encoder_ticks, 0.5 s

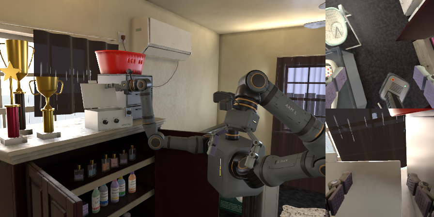R joints 86 17 86 -22 -90 15, 605 -460 724, 77 -63 -11, -64 -75 -19, 90. L joints 48 121 107 115 -108 -142, 304 462 555, 39 19 -90, 48 -88 2, 106. Torso joints 940. Camera 604 1057 762, -20 -97 -11, -98 20 1
3031,2238,3028,1794,1028,2216,90,2598,3422,3260,3351,815,433,106,940

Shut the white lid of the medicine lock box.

3007,2368,3029,2112,1118,2183,90,2598,3422,3261,3350,816,433,106,940
